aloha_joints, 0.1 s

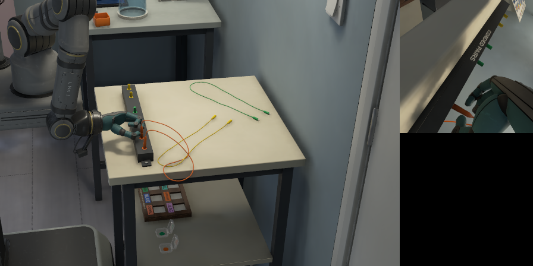R joints 56 49 -17 137 -77 -96 -78, 325 -214 48, 86 -46 -24, 49 86 10, 10, tips 14 23 91, 15 55 91, 6 36 62. Torso joints 531. Base. Camera 140 -1699 965, 19 83 -52, 98 -21 3
[0.978, 0.853, -0.294, 2.386, -1.339, -1.674, -1.363, 0.12, 0.014, 0.023, 0.091, 0.015, 0.055, 0.091, 0.006, 0.036, 0.062, 0.531, 0.000, 0.000, 0.000]

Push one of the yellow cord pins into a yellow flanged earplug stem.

[0.981, 0.833, -0.308, 2.409, -1.356, -1.680, -1.367, 0.13, 0.014, 0.023, 0.091, 0.014, 0.056, 0.092, 0.006, 0.037, 0.062, 0.531, 0.000, 0.000, 0.000]
